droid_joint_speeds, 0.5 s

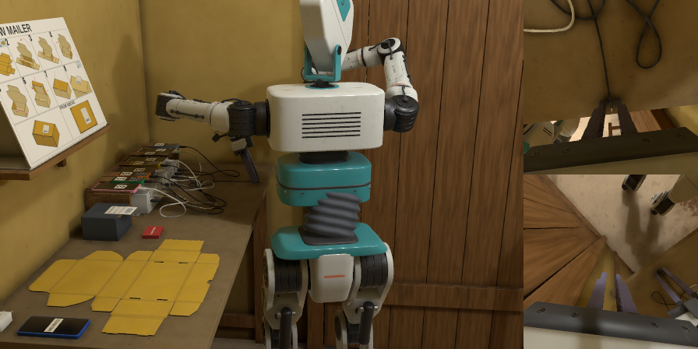R joints 121 12 -118 87 115 -65 39, 511 -20 153, 17 8 -98, -44 90 0, 20. L joints 93 49 -107 99 107 -63 -59, 452 172 15, -7 -34 -94, 98 -20 0, 25. Torso joints 359. Base. Camera -1630 354 703, 95 -9 -31, -10 -99 -2

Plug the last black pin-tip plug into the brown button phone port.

[0.00, 0.00, 0.00, 0.00, 0.00, 0.00, 0.00, 0.85, 0.00, 0.00, 0.00, 0.01, 0.00, 0.00, 0.00, 1.00, 0.000, 0.000, 0.000, 0.000]
